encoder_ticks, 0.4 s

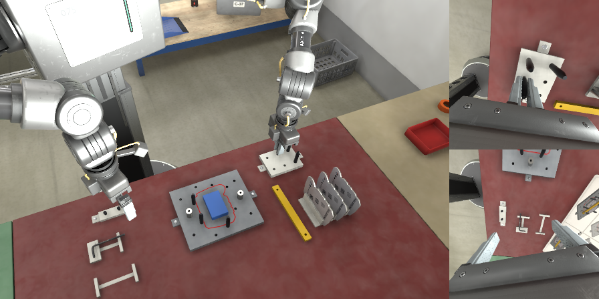R joints 116 24 -122 118 -61 12 -93, 465 -186 229, 0 0 -100, 100 6 -1, 110. L joints 90 40 -123 94 -56 -2 37, 512 340 44, 0 0 -100, 96 -28 0, 11. Torso joints 853. Camera 914 -244 911, -47 40 -79, 63 78 2
3367,2316,655,3390,1357,2180,988,110,3067,2499,646,3114,1405,2021,2470,11,853

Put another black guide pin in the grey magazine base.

3372,2319,657,3388,1356,2188,984,110,3145,2450,674,3222,1336,2040,2615,0,849
